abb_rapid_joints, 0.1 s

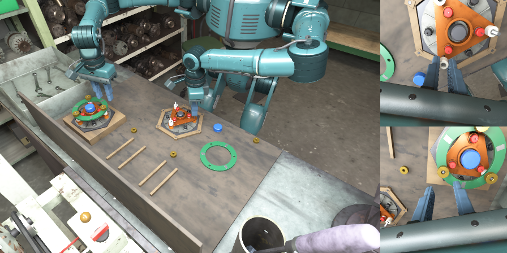R joints 90 48 -90 85 -90 90 -155, 523 -277 137, 0 0 -100, 22 -97 0, 33. L joints 92 14 -103 105 -91 77 -143, 372 -8 77, 0 -1 -100, -80 -60 0, 15. Torso joints 372. Base. Camera 933 313 650, -60 -36 -71, -52 86 0
T_ROB_R: MoveAbsJ [90.0,47.7,-90.5,85.3,-89.9,89.6,-155.3], vmax, fine, tool0;
T_ROB_R: g_MoveTo 32.9;
T_ROB_L: MoveAbsJ [92.0,14.1,-103.5,104.7,-91.5,76.5,-142.5], vmax, fine, tool0;
T_ROB_L: g_MoveTo 14.7;
Set_torso [372.5];
Set_base [0.0,0.0,0.0];

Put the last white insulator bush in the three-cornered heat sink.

T_ROB_L: MoveAbsJ [90.6,13.8,-104.6,104.2,-93.0,75.4,-142.4], vmax, fine, tool0;
T_ROB_L: g_MoveTo 0.0;
Set_base [-0.1,0.0,0.0];
